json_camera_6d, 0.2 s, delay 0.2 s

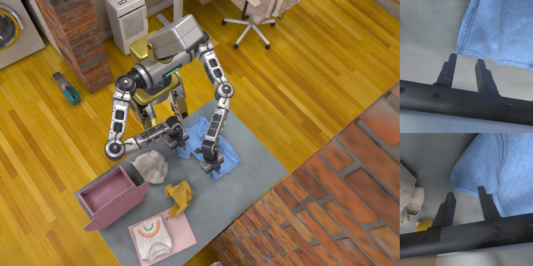R -101 89 1606, 10 62 78, 78 -53 32, 38. L 76 208 1571, 17 68 71, 78 -53 32, 33. Base. Camera 1546, 8 -42 -90
{"right": {"position": [-0.101, 0.089, 1.606], "rotation": [-0.611, -0.578, 0.541, 0.785, -0.532, 0.319], "gripper": 0.038}, "left": {"position": [0.076, 0.208, 1.571], "rotation": [-0.596, -0.502, 0.626, 0.784, -0.533, 0.319], "gripper": 0.033}, "base": [0.000, 0.000, 0.000]}

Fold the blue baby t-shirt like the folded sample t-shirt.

{"right": {"position": [-0.106, 0.096, 1.627], "rotation": [-0.612, -0.577, 0.541, 0.784, -0.533, 0.318], "gripper": 0.038}, "left": {"position": [0.075, 0.219, 1.587], "rotation": [-0.597, -0.501, 0.627, 0.783, -0.533, 0.319], "gripper": 0.033}, "base": [0.000, 0.000, 0.000]}
